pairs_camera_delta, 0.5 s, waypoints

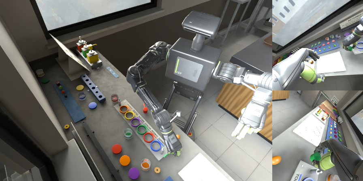R 199 325 900, -1 69 73, 55 61 -57, 21, tips 15 28 124, 25 64 125, 7 65 125, -9 40 59, -21 41 54. L 431 160 697, -1 69 72, 54 -61 58, 59, tips 15 -10 124, 24 -84 126, 7 -84 125, -10 -40 66, -21 -39 59. Base. Camera 962, 1 -68 -73

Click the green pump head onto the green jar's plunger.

R: position x=-67 y=-77 z=-12 rotation rx=+0.4 ry=+10.9 rz=+11.9 grip=-17 thumb thumb_x=+4 thumb_y=+40 thumb_z=-18 index index_x=-4 index_y=-17 index_z=-6 middle middle_x=-2 middle_y=-23 middle_z=-11 ring ring_x=-1 ring_y=+1 ring_z=-2 little little_x=+0 little_y=+1 little_z=-3 | L: position x=-1 y=+0 z=+0 rotation rx=+0.0 ry=+0.1 rz=-0.1 grip=-1 thumb thumb_x=+0 thumb_y=+0 thumb_z=+0 index index_x=+0 index_y=-1 index_z=+0 middle middle_x=+0 middle_y=+0 middle_z=+0 little little_x=-1 little_y=+0 little_z=-1 | base forward=+0 left=+0 turn_left=+0.0
